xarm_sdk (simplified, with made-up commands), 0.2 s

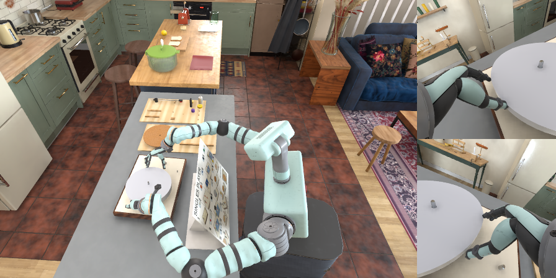R 699 -98 94, -2 42 -91, 100 -1 -2, 79, tips 16 -7 103, 27 79 107, 6 90 105. L 681 142 94, 4 -42 -90, -99 -14 3, 64, tips 24 -5 106, 24 -74 108, 5 -89 105. Base. Camera 271 709 1089, 14 -72 -68, -98 -19 1
right.set_servo_cartesian([699.0, -98.1, 94.5, -178.5, -24.5, 89.0])
right.set_gripper_position(837)
right.move_thumb(15.7, -7.3, 102.8)
right.move_index(27.0, 79.2, 106.9)
right.move_middle(5.5, 90.0, 104.9)
left.set_servo_cartesian([681.0, 141.7, 94.5, 178.4, -25.2, -81.1])
left.set_gripper_position(678)
left.move_thumb(24.4, -4.7, 106.2)
left.move_index(23.8, -73.7, 107.6)
left.move_middle(5.4, -89.5, 105.3)
base.move(0.0, 0.0, 0.0)

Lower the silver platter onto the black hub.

right.set_servo_cartesian([698.1, -96.7, 110.1, -178.7, -24.7, 89.8])
right.set_gripper_position(850)
right.move_thumb(14.0, -10.6, 103.2)
right.move_index(28.5, 85.4, 104.4)
right.move_middle(5.5, 89.6, 105.3)
left.set_servo_cartesian([682.9, 140.6, 127.5, 178.4, -25.3, -81.3])
left.set_gripper_position(757)
left.move_thumb(27.8, -1.4, 105.2)
left.move_index(20.7, -87.1, 105.1)
base.move(0.0, 0.1, 0.0)
